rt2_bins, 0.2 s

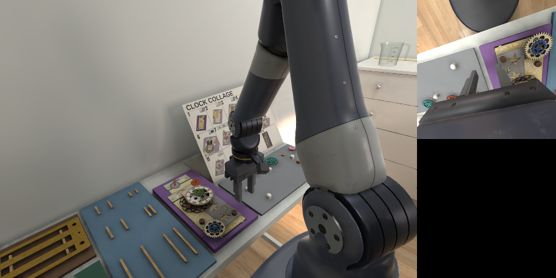R 360 -90 72, 0 1 -100, -1 100 1, 42. Base. Camera -15 310 537, 71 -54 -46, -63 -77 -7

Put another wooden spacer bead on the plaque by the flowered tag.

0 131 90 126 128 128 128 157 128 128 128
